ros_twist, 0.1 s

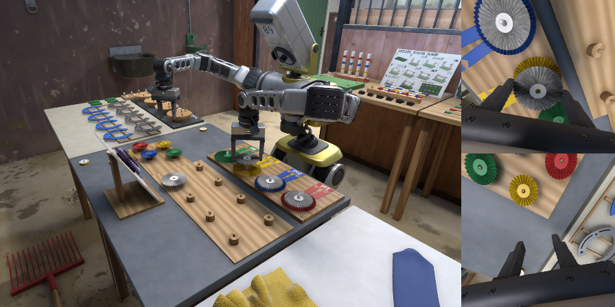R 401 -381 120, 0 0 -100, 64 -77 0, 48. L 307 44 70, 1 0 -100, 76 -65 0, 83. Base. Camera 893 721 537, -54 -71 -45, -80 60 0

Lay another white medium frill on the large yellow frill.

right_twist: {linear: {x: 0.000, y: 0.000, z: 0.000}, angular: {x: 0.00, y: 0.00, z: 0.00}}
right_gripper: {position: 0.048}
left_twist: {linear: {x: 0.000, y: 0.000, z: 0.000}, angular: {x: 0.00, y: 0.00, z: 0.00}}
left_gripper: {position: 0.081}
cmd_vel: {linear: {x: 0.000, y: 0.000}, angular: {z: 0.00}}
